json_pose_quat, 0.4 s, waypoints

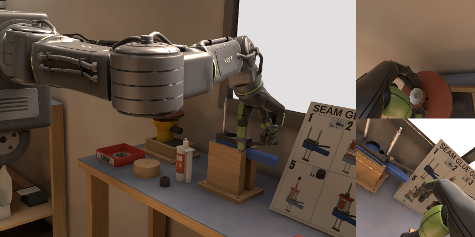R 458 -388 206, 1 0 -100, 99 12 1, 70, tips 15 4 125, 24 89 125, 6 90 126, -10 40 66, -22 39 60. L 600 152 165, 1 0 -100, -78 -62 -1, 39, tips 15 -20 124, 24 -74 125, 6 -74 125, -10 -40 66, -22 -40 59. Base. Camera -193 -981 465, 58 78 -24, 81 -59 4
{"right": {"position": [0.458, -0.388, 0.206], "rotation": [0.003, 0.665, 0.747, 0.003], "gripper": 0.070, "thumb": [0.015, 0.004, 0.125], "index": [0.024, 0.089, 0.125], "middle": [0.006, 0.090, 0.126], "ring": [-0.010, 0.040, 0.066], "little": [-0.022, 0.039, 0.060]}, "left": {"position": [0.600, 0.152, 0.165], "rotation": [0.000, -0.901, 0.434, -0.006], "gripper": 0.039, "thumb": [0.015, -0.020, 0.124], "index": [0.024, -0.074, 0.125], "middle": [0.006, -0.074, 0.125], "ring": [-0.010, -0.040, 0.066], "little": [-0.022, -0.040, 0.059]}, "base": [0.000, 0.000, 0.000]}

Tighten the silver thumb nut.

{"right": {"position": [0.458, -0.388, 0.205], "gripper": 0.071, "index": [0.024, 0.090, 0.125], "ring": [-0.010, 0.041, 0.065], "little": [-0.021, 0.039, 0.060]}, "left": {"position": [0.598, 0.152, 0.164], "rotation": [0.003, -0.999, 0.033, 0.001], "gripper": 0.034, "thumb": [0.015, -0.023, 0.124], "index": [0.024, -0.072, 0.125], "middle": [0.006, -0.071, 0.125], "little": [-0.021, -0.039, 0.060]}}
